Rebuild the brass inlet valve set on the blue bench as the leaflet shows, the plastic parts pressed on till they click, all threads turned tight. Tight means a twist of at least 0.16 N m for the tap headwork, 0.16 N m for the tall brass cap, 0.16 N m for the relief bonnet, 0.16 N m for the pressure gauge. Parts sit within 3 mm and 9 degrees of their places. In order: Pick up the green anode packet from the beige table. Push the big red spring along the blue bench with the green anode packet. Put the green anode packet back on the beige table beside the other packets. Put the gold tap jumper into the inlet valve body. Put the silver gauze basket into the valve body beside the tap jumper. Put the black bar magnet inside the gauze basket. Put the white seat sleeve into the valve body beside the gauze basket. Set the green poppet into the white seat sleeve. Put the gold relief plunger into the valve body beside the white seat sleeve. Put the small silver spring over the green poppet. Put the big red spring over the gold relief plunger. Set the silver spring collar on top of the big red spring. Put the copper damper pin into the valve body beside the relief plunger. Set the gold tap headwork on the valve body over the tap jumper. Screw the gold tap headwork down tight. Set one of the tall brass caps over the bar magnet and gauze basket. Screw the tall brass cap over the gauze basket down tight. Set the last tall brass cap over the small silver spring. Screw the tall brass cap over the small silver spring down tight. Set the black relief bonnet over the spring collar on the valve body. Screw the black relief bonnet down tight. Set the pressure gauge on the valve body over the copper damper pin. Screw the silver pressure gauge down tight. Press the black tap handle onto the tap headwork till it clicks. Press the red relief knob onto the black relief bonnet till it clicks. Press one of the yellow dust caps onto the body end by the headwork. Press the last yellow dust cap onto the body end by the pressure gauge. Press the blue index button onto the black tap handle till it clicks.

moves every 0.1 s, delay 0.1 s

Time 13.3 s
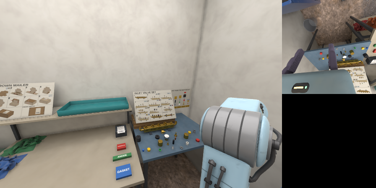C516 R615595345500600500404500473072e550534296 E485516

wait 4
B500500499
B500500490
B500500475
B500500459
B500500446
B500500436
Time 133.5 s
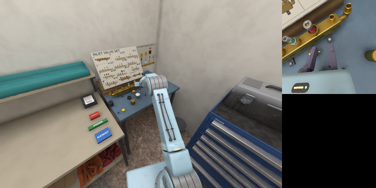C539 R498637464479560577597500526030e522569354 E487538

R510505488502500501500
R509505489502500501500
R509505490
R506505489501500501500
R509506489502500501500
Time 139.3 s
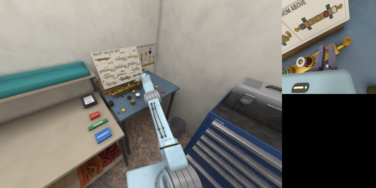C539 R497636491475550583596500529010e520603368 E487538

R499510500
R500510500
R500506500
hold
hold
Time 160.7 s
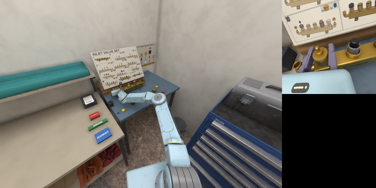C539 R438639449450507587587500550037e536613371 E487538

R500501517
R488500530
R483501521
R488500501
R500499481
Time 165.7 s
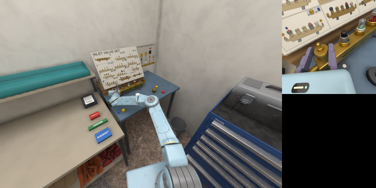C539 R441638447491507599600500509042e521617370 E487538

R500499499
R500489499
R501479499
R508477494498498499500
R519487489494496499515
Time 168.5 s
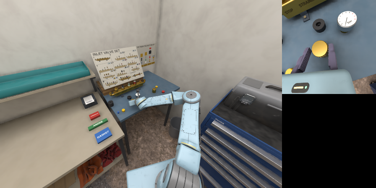C539 R485654418464555576591500542046e580601362 E487538

hold
hold
R500500500500500500460
R500500500500500500460
R500500500500500500460
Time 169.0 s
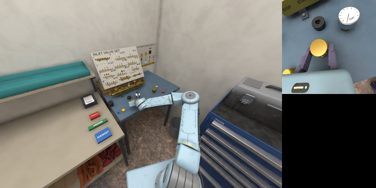C539 R485655418465555576591500542041e579602362 E487538

hold
R500498500
R497491504e498496500
R493482510500499500500
R485475520500498500500
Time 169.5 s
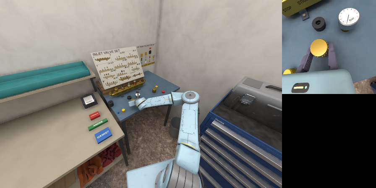C539 R484653419465555576591500542041e579601362 E487538

R478471530
R475471534500498500500e472485505
R475470534500497500500e471488505
R476470534e471489504
R476470534501498501500
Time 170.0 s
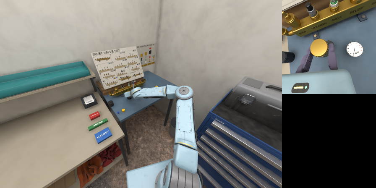C539 R473639434462555574589500546041e566592364 E487538

R475471535501497501500
R476472534500497500500e464499505
R475473535500498500500e461506506
R477479533500498500500
R485498521
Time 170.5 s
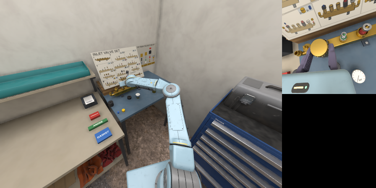C539 R459623452458555573587500550041e546590367 E487538

R494515509
R499515503
R500506501
R500500499
hold
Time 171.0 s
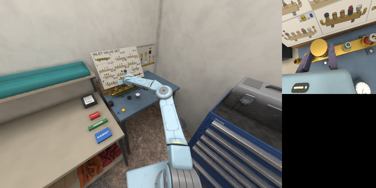C539 R454626458458555572586500551041e539595368 E487538

hold
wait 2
R502504500
R503508501
R502511501
R500512500
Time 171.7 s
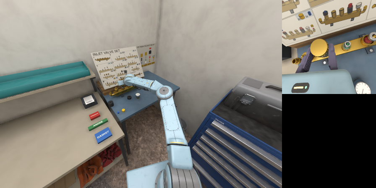C539 R455628458458555572586500550041e539596368 E487538

R500512499
R500512500
R500511500
R500511500500501500500
R501507498500507500500e496502501
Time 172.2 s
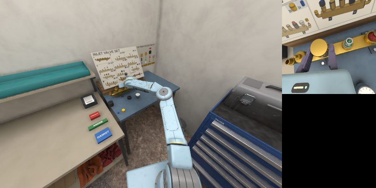C539 R455634458458555572586500550041e540599369 E487538

R502502498500513500500
R501502498500511500500
hold
hold
hold
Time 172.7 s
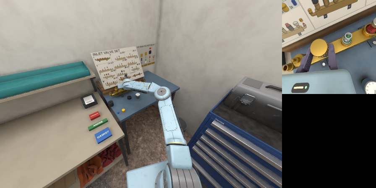C539 R456636458468555577593500538041e537598369 E487538

R501502501500500500510
R502502501501499500505
R502502501503498502500
R501501501507497504500
R501501501511495505500
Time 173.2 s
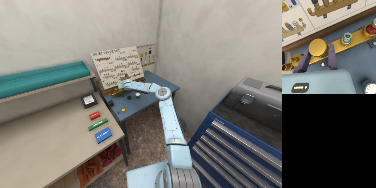C539 R456636458466552579592501540046e538598369 E487538

R500502501513493507500
R500503500514493508500
R499503500515493508500
R499502501515492508500
R499502501515492508500
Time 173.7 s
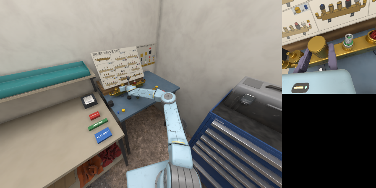C539 R456637458451526583586502551046e549611371 E487538

R500502501513494506500
R501502501509496504497
R503500502505498503500
R503501505
R495500517
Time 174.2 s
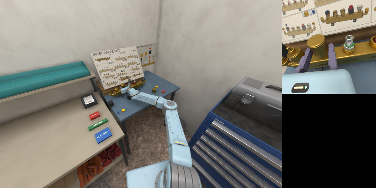C539 R456638459442507581581500558044e554629371 E487538

R486500526
R484500517
R489500500
R501500483
R512500474
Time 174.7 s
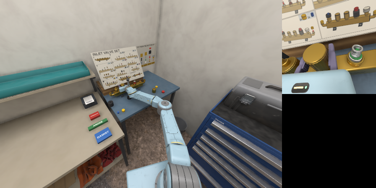C539 R451638464442507582582500558043e544630372 E487538

R514500482
R510500499
R498501517
R487500526
R484500517
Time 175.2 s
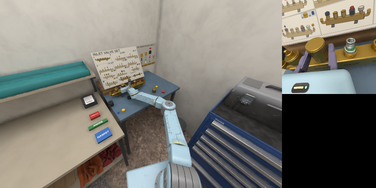C539 R454638463442507581581500559044e551630372 E487538

R489500500
R501500482
R512500474
R515500481
R510500500
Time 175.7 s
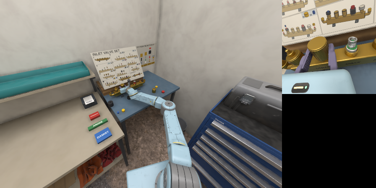C539 R455638459443507582582500558043e551630371 E487538

R498500518
R487500526
R484500516
R489500500
R501500483
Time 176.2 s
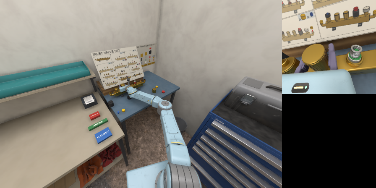C539 R451638465442507581581500558043e545630372 E487538

R512500474
R514499482
R510499500
R499500517
R488501525
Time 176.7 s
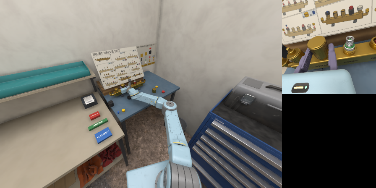C539 R455638460442507581581500558045e553630371 E487538

R484501517
R488500500
R501499483
R512499473
R514499482
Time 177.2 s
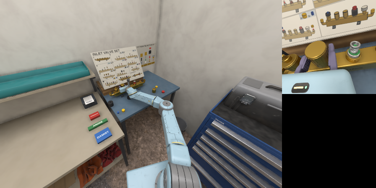C539 R453638461443507582582500557043e547630372 E487538

R510499499
R498501517
R487501526
R484501517
R489500500
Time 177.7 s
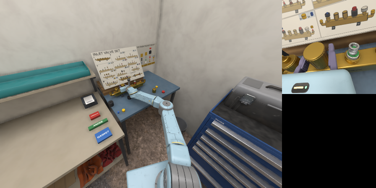C539 R452638465442507581581500558044e547630372 E487538

R502499483
R512499473
R515499482
R510500499
R499500517
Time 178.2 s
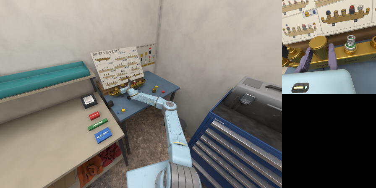C539 R455638459442507581582500558043e553631371 E487538

R487500526
R484500517
R489500499
R502500482
R511500473
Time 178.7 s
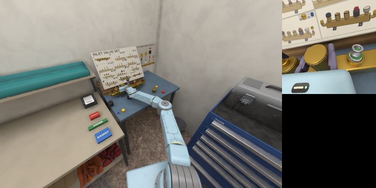C539 R451638464443507582582500557043e544630372 E487538

R508500478
hold
hold
hold
R501500501
R504500506
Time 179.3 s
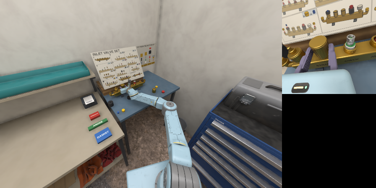C539 R455638458443507582582500557043e553631371 E487538

R498500518
R487500525
R483500517
R489500500
R502499482
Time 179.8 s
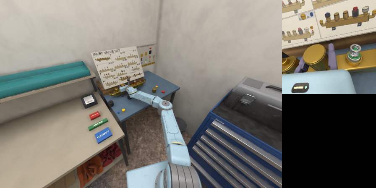C539 R451638465442507581581500558043e545630372 E487538

R512500473
R514499482
R510500500
R498501517
R487501525
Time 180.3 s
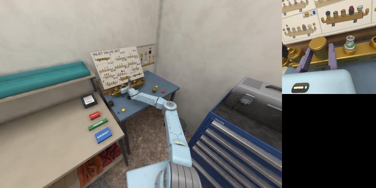C539 R456638459442507581582500558044e553631371 E487538

R484500517
R489500500
R501500483
R512500473
R515500482
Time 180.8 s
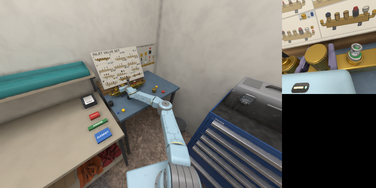C539 R452638463443507582582500558043e547631372 E487538

R510500500
R498500518
R487500525
R484501517
R489500500
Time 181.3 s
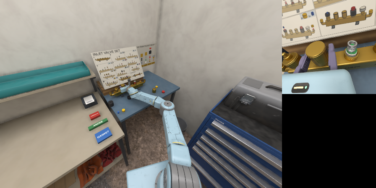C539 R453638464442507581581500559044e547631372 E487538

R501499482
R512499473
R515499481
R511500499
R499501517
